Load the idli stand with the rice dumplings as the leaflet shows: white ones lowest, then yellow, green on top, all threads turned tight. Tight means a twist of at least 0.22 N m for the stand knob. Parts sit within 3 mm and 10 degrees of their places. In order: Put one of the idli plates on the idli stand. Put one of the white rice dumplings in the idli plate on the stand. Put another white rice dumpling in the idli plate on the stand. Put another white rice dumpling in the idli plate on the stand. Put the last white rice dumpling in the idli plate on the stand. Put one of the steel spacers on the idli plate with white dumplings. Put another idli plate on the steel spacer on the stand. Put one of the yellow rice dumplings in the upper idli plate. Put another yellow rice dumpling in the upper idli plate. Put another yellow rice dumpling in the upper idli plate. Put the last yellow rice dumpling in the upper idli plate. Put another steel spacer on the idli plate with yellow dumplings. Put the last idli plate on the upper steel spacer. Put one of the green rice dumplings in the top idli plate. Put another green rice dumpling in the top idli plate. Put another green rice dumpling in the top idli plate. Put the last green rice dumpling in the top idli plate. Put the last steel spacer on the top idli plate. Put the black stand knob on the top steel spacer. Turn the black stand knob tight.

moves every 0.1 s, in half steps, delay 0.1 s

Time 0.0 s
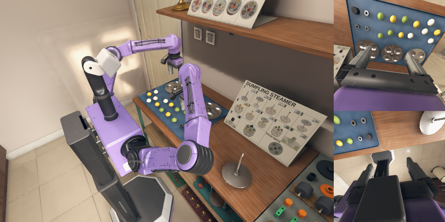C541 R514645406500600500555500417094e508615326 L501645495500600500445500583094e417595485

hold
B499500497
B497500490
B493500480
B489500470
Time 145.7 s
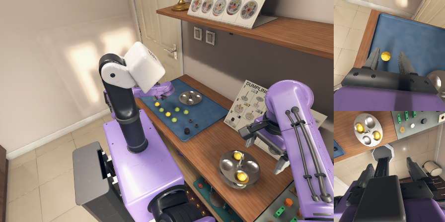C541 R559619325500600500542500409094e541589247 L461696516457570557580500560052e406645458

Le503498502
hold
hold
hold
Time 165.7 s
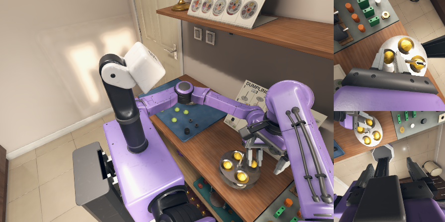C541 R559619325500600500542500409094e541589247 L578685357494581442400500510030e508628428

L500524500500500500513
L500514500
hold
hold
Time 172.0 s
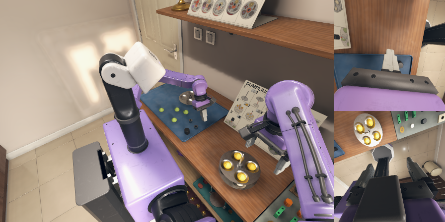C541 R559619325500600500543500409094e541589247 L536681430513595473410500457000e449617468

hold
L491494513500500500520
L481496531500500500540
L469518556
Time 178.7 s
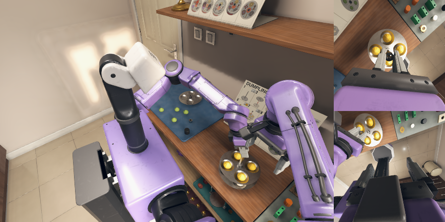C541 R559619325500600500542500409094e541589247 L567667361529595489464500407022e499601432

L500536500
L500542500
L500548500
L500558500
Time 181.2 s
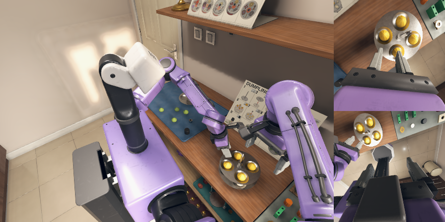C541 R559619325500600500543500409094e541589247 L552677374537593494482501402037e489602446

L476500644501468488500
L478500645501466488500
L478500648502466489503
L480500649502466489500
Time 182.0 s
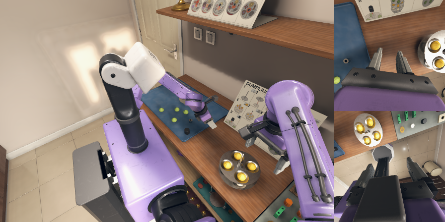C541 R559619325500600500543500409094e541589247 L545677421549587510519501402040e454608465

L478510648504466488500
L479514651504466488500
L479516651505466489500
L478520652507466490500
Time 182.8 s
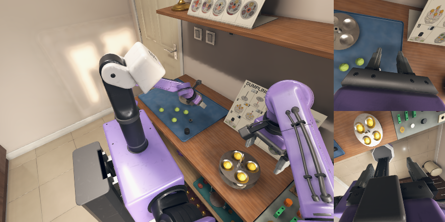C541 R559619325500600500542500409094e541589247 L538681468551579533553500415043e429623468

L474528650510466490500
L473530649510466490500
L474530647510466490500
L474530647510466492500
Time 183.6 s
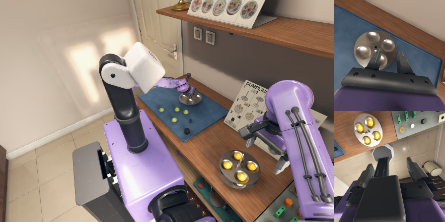C541 R559619325500600500543500409094e541589247 L530691515542571557580501440043e429626468

L487538569506484495500
L492528536504492498500
L496516517
hold
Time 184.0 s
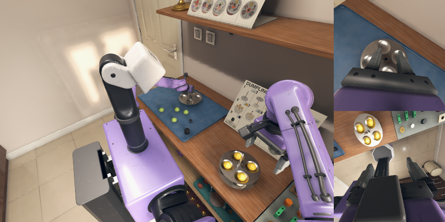C541 R559619326500600500543500409094e541589247 L528696529538567564586500449043e434626469

hold
hold
L499516502
L499530502
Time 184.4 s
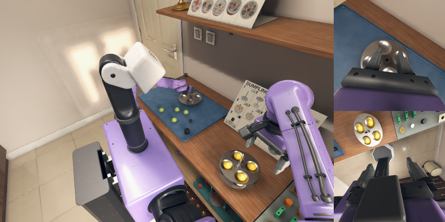C541 R559619325500600500543500409094e541589247 L528697529537567564586500450043e435626469

L497544501
L498548499
L498548499500498500500
L500542500
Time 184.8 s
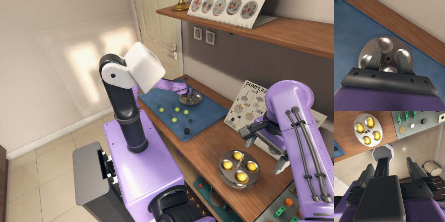C541 R559619325500600500543500409094e541589247 L527704530537567564586500450043e437626469

L500528500
hold
hold
L498500499500500500460
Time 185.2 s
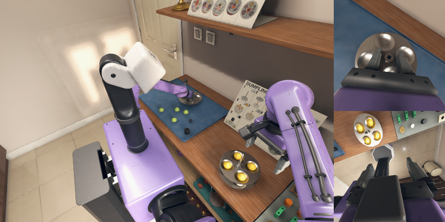C541 R559619325500600500543500409094e541589247 L527708530537567564587500450043e440627470

L498500499500500500460
L500500500500500500461
hold
hold
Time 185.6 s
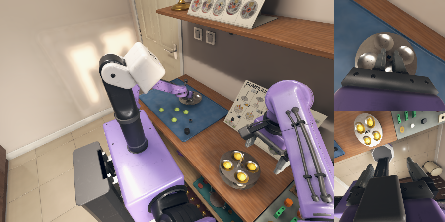C541 R559619325500600500542500409094e541589247 L527708530537567564587500450022e440627470

hold
L500478500
L501454498
L503416492
L505390479501502498500
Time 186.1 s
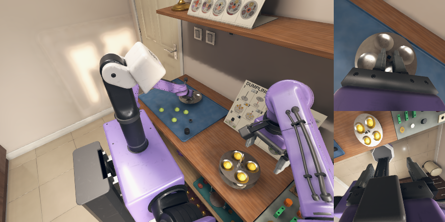C541 R559619326500600500543500409094e541589247 L527705530537567564587500450022e439627470

L512382450501512498500
L521388420500524500500
L531408392500532500500
L536424374502536501500
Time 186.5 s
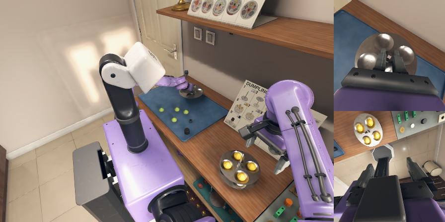C541 R559619325500600500542500409094e541589247 L529687521542567562583500444022e430626468

L538436364500538500500
L539438359500540500500
L537440358500540500500
L537440355500540500500
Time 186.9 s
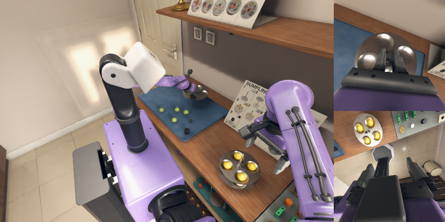C541 R559619325500600500542500409094e541589247 L535676500553567552570500428022e423627467

L537442355500538500500
L538444354500538500500
L538448354500538500500
L537452351500540500500
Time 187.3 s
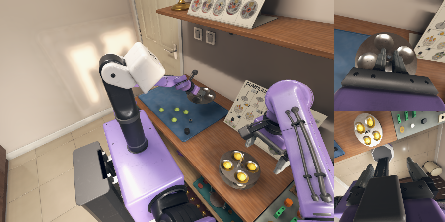C541 R559619325500600500542500409094e541589247 L541667477563567540553500415022e423626467

L536454350500540500500
L536460350500540500500e543460505
L537462348500540500500
L535468347498540499500
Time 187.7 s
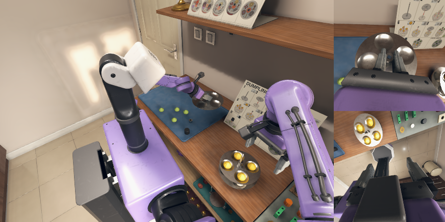C541 R559619325500600500542500409094e541589247 L547660453570567525534501406022e429620468

L536472345498540499500
L535478344498542499500
L536482342500542500500
L534486341500542500500
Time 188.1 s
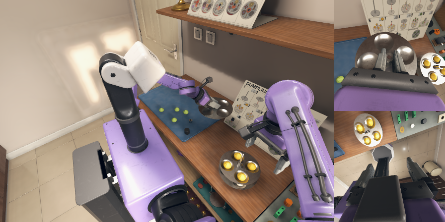C541 R559619325500600500543500409094e541589247 L553655429574567509512500401022e440611467

L534490341500542500500
L534494341498540499500
L533496343498540499500
L531498342498540499500
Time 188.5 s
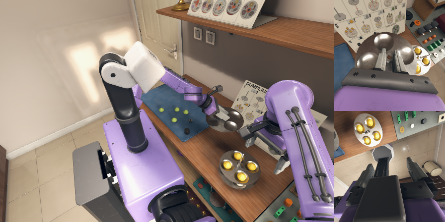C541 R559619325500600500542500409094e541589247 L559654404574567493490501400022e455603463

L531498342498540499500
L531500342498540499500
L531504346497540501500
L527510356497538501500
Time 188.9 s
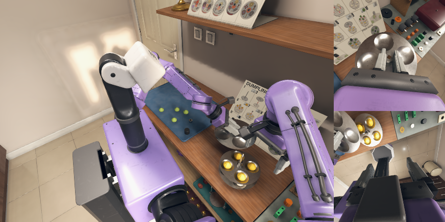C541 R559619325500600500542500409094e541589247 L564654379571567478469501405022e471598456

L520520390498528499500
L512530426498518499500
L504528462
hold
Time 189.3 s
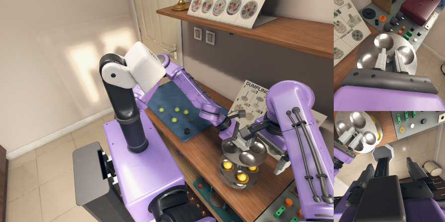C541 R559619325500600500542500409094e541589247 L568657362566567467455500411022e484599448

L499506494
hold
hold
L501504498500504500500
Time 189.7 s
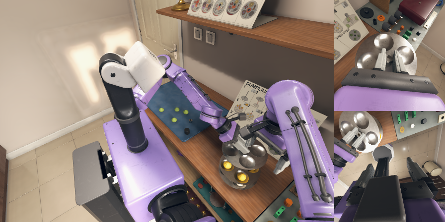C541 R559619325500600500543500409094e541589247 L568659361566567466454500411022e486600447

L501510498500508500500
L501516498500508500500
L500522500500506500500
L500526500
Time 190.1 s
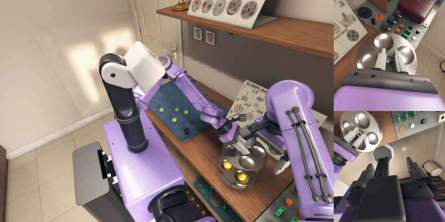C541 R559619325500600500543500409094e541589247 L568660360565567464451500413022e487601447

L498530499
L498530499
L498530499
L500532500
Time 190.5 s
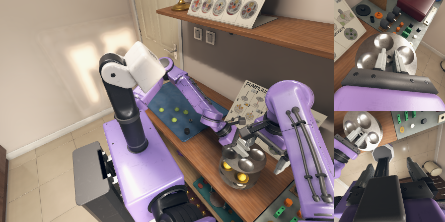C541 R559619325500600500542500409094e541589247 L568665360565567463450500413022e488603447

L499534502
L499540502
L500546500
L500542500
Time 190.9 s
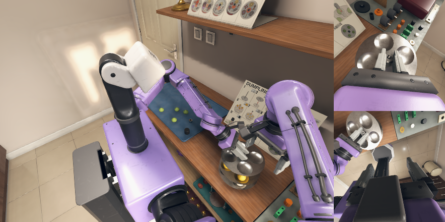C541 R559619325500600500543500409094e541589247 L568671360565567463450500413022e490606447

L500534500
L497520501
hold
L498502499
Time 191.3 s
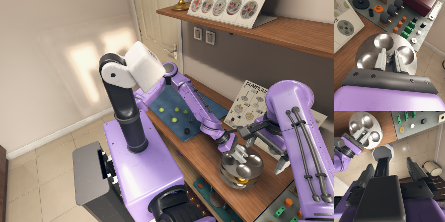C541 R559619325500600500543500409094e541589247 L568677360565567463450500413022e491610448

hold
hold
L500500500500500500514
hold
hold
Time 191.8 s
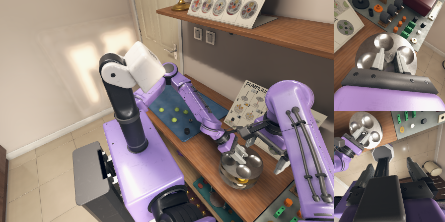C541 R559619325500600500543500409094e541589247 L568677360565567463451500413036e491611447

hold
L499490502
L496470502
L476456513500504500500
L443454533501508503500
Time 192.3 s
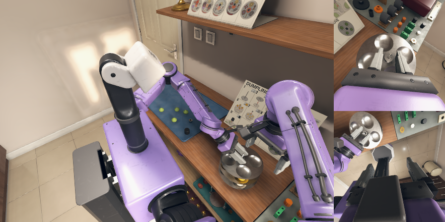C541 R559619325500600500542500409094e541589247 L568674360565567463450500413036e491610448

L418464563502512504503
L415476592504514505500
L431486615504514505500
L455494629504514505500
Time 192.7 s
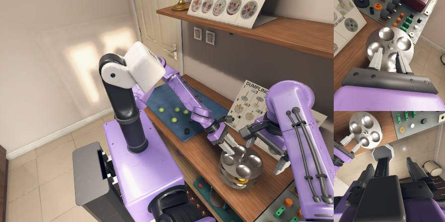C541 R559619325500600500543500409094e541589247 L556669371561569460445501416039e478605455

L476498637503514507505e380526551
L488500640503516507500
L492502645504516505503
L491504647504516505500
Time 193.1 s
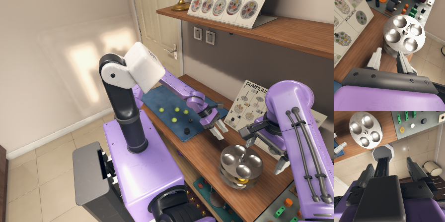C541 R559619325500600500542500409094e541589247 L552668393556571457439500421047e458607464

L485508648504516505503
L479514646504516505500
L473518644504516505500
L466524641504516505500
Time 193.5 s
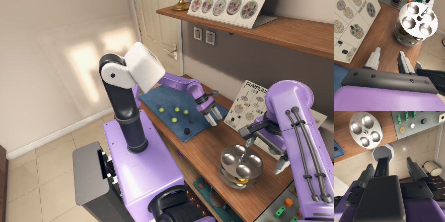C541 R559619325500600500543500409094e541589247 L549670417550573454432501427050e444616468

L458532639505516506500
L450538636505516506500
L444544634505514506503
L437548629505514506500
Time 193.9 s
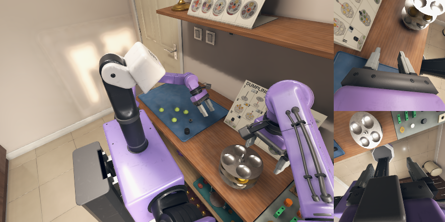C541 R559619325500600500543500409094e541589247 L543674439544576452426500433051e436621469

L431552625507514505500
L427556620507514505500
L422560616505516503500
L421562615504516505500
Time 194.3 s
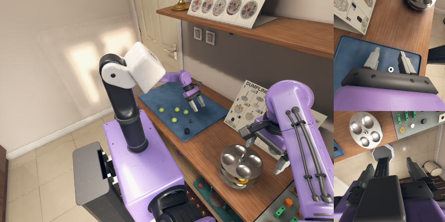C541 R559619325500600500543500409094e541589247 L532682459539578451421501439053e430625468

L422562614505514506500
L425562609505514506500
L436560592507512505500
L453558568
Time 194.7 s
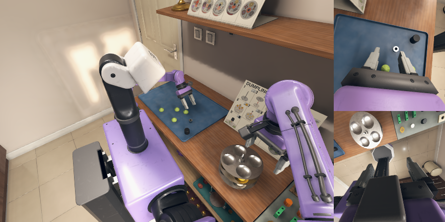C541 R559619325500600500543500409094e541589247 L520692476533580449416500445053e428627468

L472548541
hold
hold
hold
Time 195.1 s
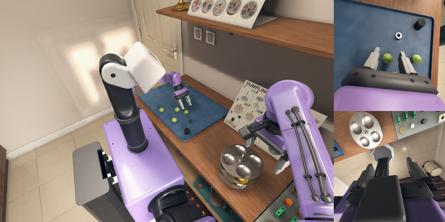C541 R559619326500600500543500409094e541589247 L515699483531581450415500448053e430628469

hold
L497516501
L497530501499500502500
L497544501
L499548502
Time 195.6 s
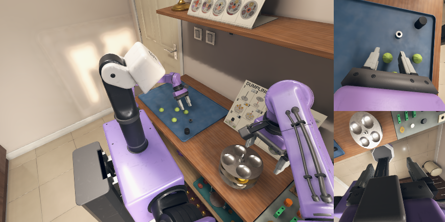C541 R559619325500600500543500409094e541589247 L515701483531581450415500448053e431628469

L499548502
L499542502
L498528499
hold
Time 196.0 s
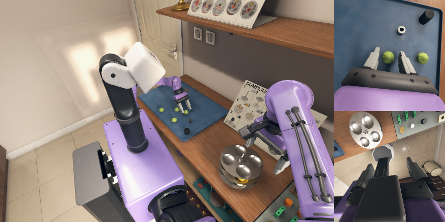C541 R559619325500600500543500409094e541589247 L515709484530581449415499448053e434629469

hold
L500502500502500501497
L500500500502500501496
L500500500500500500497
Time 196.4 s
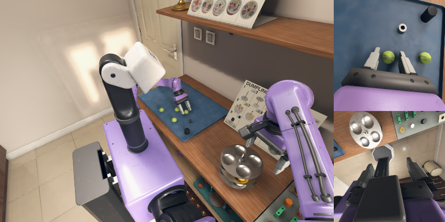C541 R559619325500600500543500409094e541589247 L514710484530581450415499448050e435629469

hold
L500500500500500500497
hold
L500500500500500500497
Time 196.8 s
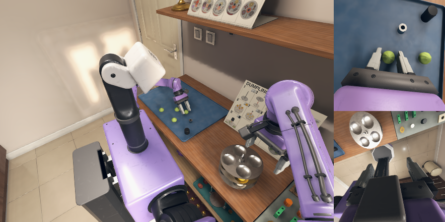C541 R559619325500600500542500409094e541589247 L515711484530581450415499448044e435629469

hold
L500500500500500500497
hold
L500500500500500500497
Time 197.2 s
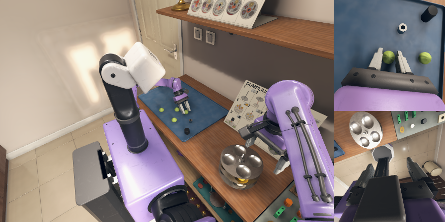C541 R559619325500600500543500409094e541589247 L515711484530581450415500448038e435629469

hold
L500500500500500500497
hold
hold
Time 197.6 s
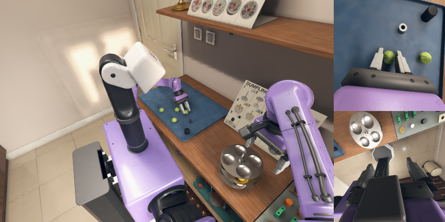C541 R559619325500600500542500409094e541589247 L515711484530581450415499448034e435629469

L500500500500500500497
hold
hold
L500478500500500500497
L499454497
